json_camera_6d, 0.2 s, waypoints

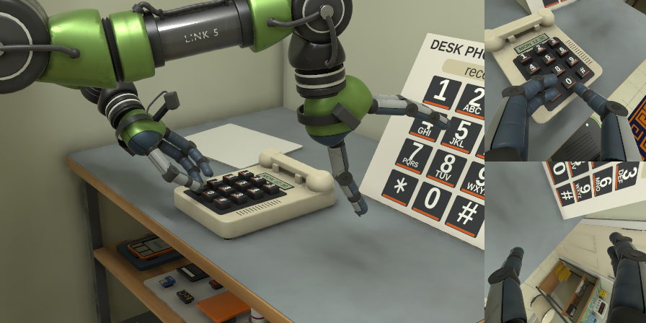R 198 0 906, 73 56 40, 64 -75 -12, 126, tips 0 -75 146, 12 74 147, -12 74 147. L -73 28 1146, 75 65 13, -16 36 -92, 24, tips 0 21 146, 12 -21 147, -12 -18 144. Base. Camera 1339, -3 -93 -35
{"right": {"position": [0.198, 0.000, 0.906], "rotation": [-0.231, -0.344, 0.910, 0.645, -0.755, -0.121], "gripper": 0.126, "thumb": [0.000, -0.075, 0.146], "index": [0.012, 0.074, 0.147], "middle": [-0.012, 0.074, 0.147]}, "left": {"position": [-0.073, 0.028, 1.146], "rotation": [0.641, -0.671, -0.372, -0.156, 0.361, -0.919], "gripper": 0.024, "thumb": [0.000, 0.021, 0.146], "index": [0.012, -0.021, 0.147], "middle": [-0.012, -0.018, 0.144]}, "base": [0.000, 0.000, 0.000]}

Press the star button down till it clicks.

{"right": {"position": [0.198, 0.000, 0.907], "rotation": [-0.231, -0.343, 0.910, 0.645, -0.754, -0.120], "gripper": 0.126, "thumb": [0.000, -0.075, 0.146], "index": [0.012, 0.074, 0.147], "middle": [-0.012, 0.074, 0.147]}, "left": {"position": [-0.074, 0.036, 1.148], "rotation": [0.649, -0.666, -0.367, -0.155, 0.357, -0.921], "gripper": 0.025, "thumb": [0.000, 0.021, 0.146], "index": [0.012, -0.020, 0.146], "middle": [-0.012, -0.021, 0.147]}, "base": [0.000, 0.000, 0.000]}
